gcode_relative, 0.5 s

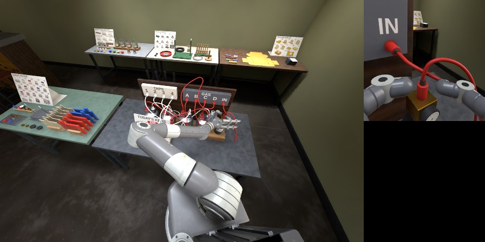R 573 -301 1036, 52 -84 -11, -85 -53 3, 29, tips 0 -27 157, 30 125 157, 0 25 160, -30 125 157. Base. Camera 15 142 1729, 62 -12 -77, -19 -98 0

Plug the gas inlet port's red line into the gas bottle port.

G91 G1 X-30.9 Y44.7 Z62.6 A4.4 B0.4 C-2.9 S28.2
